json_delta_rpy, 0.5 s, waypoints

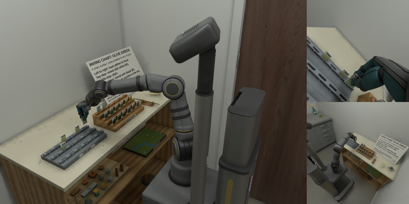R 553 95 920, 11 0 -99, 99 0 11, 0, tips 12 34 104, 18 42 105, 1 43 104. Base. Camera -280 794 1535, 47 -75 -46, -86 -51 -3

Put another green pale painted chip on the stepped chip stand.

{"arm": {"position": {"x": 19.3, "y": -121.7, "z": 57.4}, "rotation": {"roll": 0.0, "pitch": -0.1, "yaw": 0.0}, "thumb": {"thumb_x": 4.0, "thumb_y": 31.0, "thumb_z": -18.0}, "index": {"index_x": -3.0, "index_y": -24.0, "index_z": -14.0}, "middle": {"middle_x": 3.0, "middle_y": -10.0, "middle_z": -6.2}}}
